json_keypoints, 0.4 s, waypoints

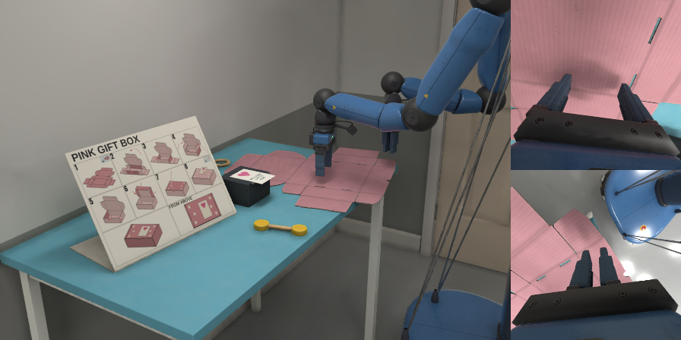R 344 -128 71, -2 0 -100, -92 39 2, 17. L 528 40 41, 0 0 -100, 0 100 0, 80. Base. Camera 94 1749 697, 34 -87 -35, -93 -36 -2
{"right": {"points": [346.4, -128.2, 190.5, 360.6, -135.5, 70.2, 327.0, -121.2, 70.9]}, "left": {"points": [527.8, 40.3, 160.6, 527.6, 90.4, 40.7, 527.7, -9.6, 40.6]}, "base": [0.0, 0.0, 0.000]}

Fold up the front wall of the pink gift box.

{"right": {"points": [308.8, -58.6, 178.0, 314.9, -59.9, 57.7, 295.0, -57.8, 58.3]}, "left": {"points": [528.0, 40.3, 160.5, 527.8, 90.3, 40.6, 527.8, -9.7, 40.5]}, "base": [0.0, -0.1, 0.000]}
